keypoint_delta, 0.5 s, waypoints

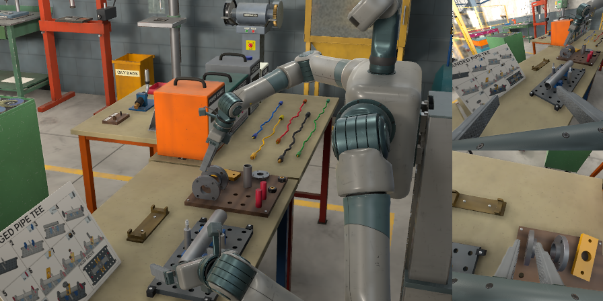R -86 847 1893, -37 93 10, 28 1 96, 34. L -105 725 1091, -42 41 81, 89 0 46, 128. Base. Camera 986, 0 38 92, 100 1 0

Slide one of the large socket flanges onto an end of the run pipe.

R499550506500502505505501504 L500500500 B500500500
